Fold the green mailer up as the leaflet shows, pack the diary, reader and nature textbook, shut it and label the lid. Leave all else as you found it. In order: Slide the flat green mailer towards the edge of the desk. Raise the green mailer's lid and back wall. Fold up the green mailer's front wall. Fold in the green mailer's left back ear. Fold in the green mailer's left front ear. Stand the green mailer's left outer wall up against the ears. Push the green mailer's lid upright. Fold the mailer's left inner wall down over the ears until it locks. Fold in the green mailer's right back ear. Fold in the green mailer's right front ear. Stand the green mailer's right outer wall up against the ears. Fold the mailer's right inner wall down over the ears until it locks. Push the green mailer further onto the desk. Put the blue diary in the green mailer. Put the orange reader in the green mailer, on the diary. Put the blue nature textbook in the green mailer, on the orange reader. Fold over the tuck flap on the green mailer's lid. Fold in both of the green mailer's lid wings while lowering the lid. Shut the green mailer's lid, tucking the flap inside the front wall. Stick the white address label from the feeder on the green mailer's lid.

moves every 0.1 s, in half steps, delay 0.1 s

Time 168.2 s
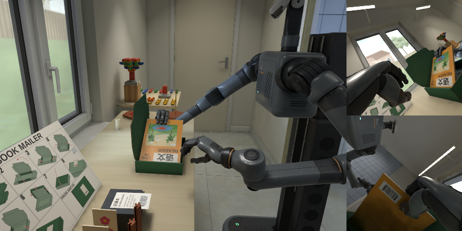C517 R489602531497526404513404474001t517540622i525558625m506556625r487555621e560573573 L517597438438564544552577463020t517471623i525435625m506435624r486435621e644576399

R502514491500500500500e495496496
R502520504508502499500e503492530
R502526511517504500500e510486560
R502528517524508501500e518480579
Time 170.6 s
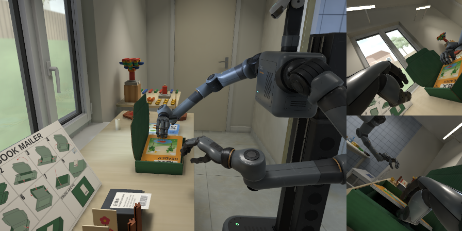C517 R490621539498578437497437422025t516524623i525565624m506565624r486566621e563558598 L517597438438564544552577463020t517471623i525435625m506435624r486435621e644576399

R501494518510500500500t501502500
R502488521t500502500
R503482520t500503500i500501500
R502474521
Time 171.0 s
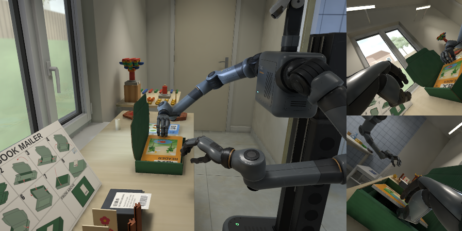C517 R491619543498581442497442419023t517526624i525565624m506566624r486566621e564554601 L517597438438564544552577463020t517471623i525435625m506435624r486435621e644576399

R503456525t500501500
R504438531
R503438530
R503450522
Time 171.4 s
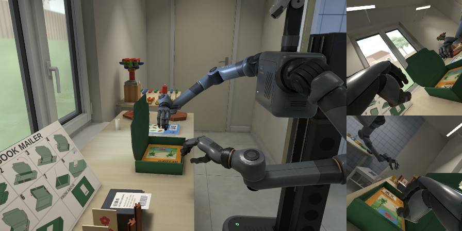C517 R491609549498581442496442419022t517528623i525566624m506566624r486566621e567548607 L517597438438564544552577463020t517471623i525435625m506435624r486435621e644576399

R502474511
R499492504
hold
hold
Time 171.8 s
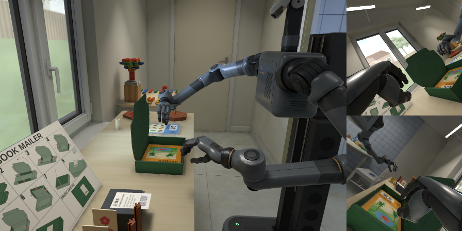C517 R492604552498581442496442419022t517528623i525566624m506566624r486566621e568544609 L517597438438564544552577463020t517471623i525435625m506435624r486435621e644576399

hold
Rt515505500i501511502m500506502r500501501
Rt538522493i503536499m500529505r499513503
Rt549541478i506563483m500560496r497534502
Rt537555462i506560474m500571481r494560488
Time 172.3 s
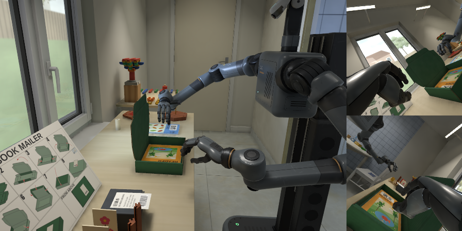C517 R491604552498581442496442419031t543538622i527589626m506583629r485573623e568544609 L517597438438564544552577463020t517471623i525435625m506435624r486435621e644576399

Rt504557457i504536479m500558472r494564474
Rt489538471i502514488
Rt488518487i501506494
Rt496504497i501505494r499505494
